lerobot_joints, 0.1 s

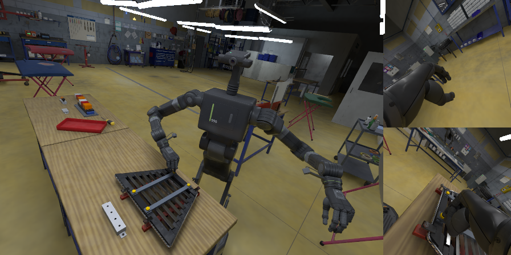R joints -1 56 -24 127 78 -48 -39, 290 -143 925, 9 26 -96, 32 91 27, 0, tips 21 44 80, 17 46 124, 6 43 74, -10 40 67, -22 39 60. L joints -42 47 54 118 57 -48 8, 331 565 1043, 36 9 -93, -90 -24 -37, 32, tips 15 -23 125, 24 -71 126, 6 -71 125, -10 -40 66, -22 -39 60. Torso joints 393. Base. Camera 1014 218 1587, -84 -35 -43, -44 88 15
{"right_j1.pos": -1.0, "right_j2.pos": 55.6, "right_j3.pos": -24.4, "right_j4.pos": 126.6, "right_j5.pos": 78.3, "right_j6.pos": -47.6, "right_j7.pos": -38.9, "right_grip.pos": 0, "right_thumb_x.pos": 21.2, "right_thumb_y.pos": 44.0, "right_thumb_z.pos": 80.4, "right_index_x.pos": 17.5, "right_index_y.pos": 46.2, "right_index_z.pos": 123.9, "right_middle_x.pos": 6.1, "right_middle_y.pos": 43.4, "right_middle_z.pos": 74.4, "right_ring_x.pos": -10.3, "right_ring_y.pos": 40.3, "right_ring_z.pos": 66.6, "right_little_x.pos": -22.2, "right_little_y.pos": 39.0, "right_little_z.pos": 59.8, "left_j1.pos": -41.5, "left_j2.pos": 47.3, "left_j3.pos": 53.7, "left_j4.pos": 117.6, "left_j5.pos": 56.8, "left_j6.pos": -47.8, "left_j7.pos": 7.9, "left_grip.pos": 34, "left_thumb_x.pos": 14.7, "left_thumb_y.pos": -23.1, "left_thumb_z.pos": 124.7, "left_index_x.pos": 23.7, "left_index_y.pos": -70.6, "left_index_z.pos": 125.7, "left_middle_x.pos": 6.3, "left_middle_y.pos": -70.6, "left_middle_z.pos": 125.3, "left_ring_x.pos": -9.7, "left_ring_y.pos": -40.1, "left_ring_z.pos": 66.1, "left_little_x.pos": -21.6, "left_little_y.pos": -39.2, "left_little_z.pos": 59.9, "t1.pos": 392.8, "forward.pos": 0.0, "left.pos": 0.0, "turn_left.pos": 0.0}

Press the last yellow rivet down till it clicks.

{"right_j1.pos": -0.8, "right_j2.pos": 55.7, "right_j3.pos": -24.7, "right_j4.pos": 126.8, "right_j5.pos": 77.3, "right_j6.pos": -48.3, "right_j7.pos": -37.9, "right_grip.pos": 0, "right_thumb_x.pos": 21.2, "right_thumb_y.pos": 44.3, "right_thumb_z.pos": 80.5, "right_index_x.pos": 16.5, "right_index_y.pos": 50.1, "right_index_z.pos": 124.9, "right_middle_x.pos": 6.2, "right_middle_y.pos": 42.8, "right_middle_z.pos": 74.9, "right_ring_x.pos": -10.4, "right_ring_y.pos": 40.3, "right_ring_z.pos": 66.5, "right_little_x.pos": -22.0, "right_little_y.pos": 39.1, "right_little_z.pos": 59.7, "left_j1.pos": -41.6, "left_j2.pos": 47.3, "left_j3.pos": 53.8, "left_j4.pos": 117.6, "left_j5.pos": 56.9, "left_j6.pos": -47.9, "left_j7.pos": 7.9, "left_grip.pos": 65, "left_thumb_x.pos": 14.8, "left_thumb_y.pos": -5.5, "left_thumb_z.pos": 124.7, "left_index_x.pos": 23.7, "left_index_y.pos": -87.8, "left_index_z.pos": 125.8, "left_middle_x.pos": 6.3, "left_middle_y.pos": -87.8, "left_middle_z.pos": 125.3, "left_ring_x.pos": -9.8, "left_ring_y.pos": -40.1, "left_ring_z.pos": 66.1, "left_little_x.pos": -21.4, "left_little_y.pos": -39.2, "left_little_z.pos": 60.0, "t1.pos": 392.4, "forward.pos": 0.0, "left.pos": -0.1, "turn_left.pos": 0.0}
